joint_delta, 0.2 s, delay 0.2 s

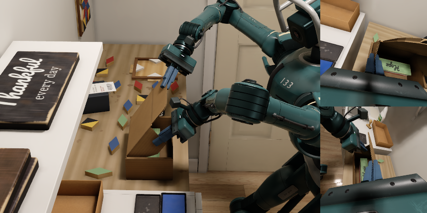R joints 112 49 -97 116 -77 36 -39, 470 -29 260, 38 75 -55, 81 1 58, 2. L joints 126 28 -127 127 -129 66 114, 492 108 145, 77 1 -64, 4 -100 3, 2. Torso joints 319. Base. Camera 454 1275 978, 2 -85 -52, -100 -3 0

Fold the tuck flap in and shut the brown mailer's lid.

R500503499502492494505498 L497503500502494499505540 B500500500
